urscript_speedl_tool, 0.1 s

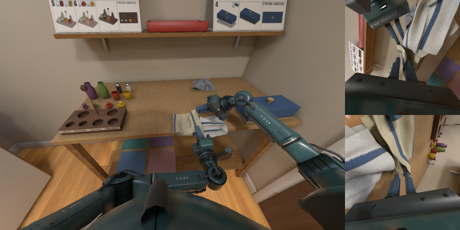R 139 383 473, -73 58 36, -64 -76 -7, 14. L 114 406 355, -12 0 99, 7 100 1, 14. Base. Head -6 41. Camera 476, 0 66 75, 100 0 0

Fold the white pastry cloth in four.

speedl(in_tool([-0.003, 0.015, -0.056, 0.00, 0.00, 0.00]), a=5) # right
rq_move(212) # right
speedl(in_tool([0.003, 0.005, -0.047, 0.00, 0.00, 0.00]), a=5) # left
rq_move(212) # left
set_base([0.000, 0.000, 0.00])
set_head([0.00, 0.00])
